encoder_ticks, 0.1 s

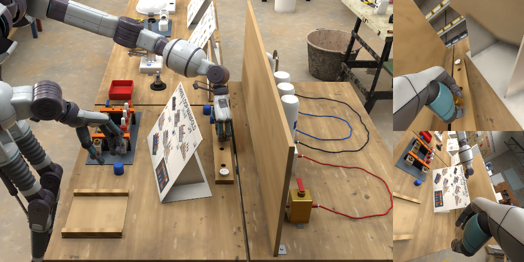R joints 107 108 -95 120 98 -47 -56, 490 -582 336, 37 -30 -88, 57 82 -3, 36, tips 21 30 153, 30 86 155, 5 87 155. L joints 81 7 -79 38 102 -53 -58, 866 -76 54, 0 0 -100, -26 97 0, 23, tips 21 -36 153, 30 -78 155, 6 -81 154. Torso joints 543. Base. Camera 732 -1712 1185, 2 83 -56, 100 -2 1
3268,3271,970,3408,3158,1513,1406,36,21,30,153,30,86,155,5,87,155,2968,2129,1144,2483,3208,1441,1393,23,21,-36,153,30,-78,155,6,-81,154,543,0,0,2048

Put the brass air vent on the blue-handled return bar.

3268,3272,970,3409,3158,1513,1406,36,21,30,153,30,86,155,5,86,155,2989,2151,1119,2528,3221,1445,1425,9,23,-45,150,30,-70,152,6,-79,153,543,0,0,2048
